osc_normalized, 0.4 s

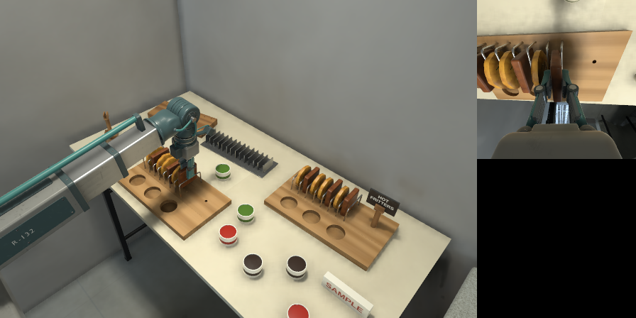R 700 28 874, 0 6 -100, 2 -100 -6, 15. Base. Camera 224 -673 1636, 54 54 -65, 70 -71 0

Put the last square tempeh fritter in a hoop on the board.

[0.000, 0.000, 0.000, 0.000, 0.000, 0.000, 0.60, 0.000, 0.000, 0.000]
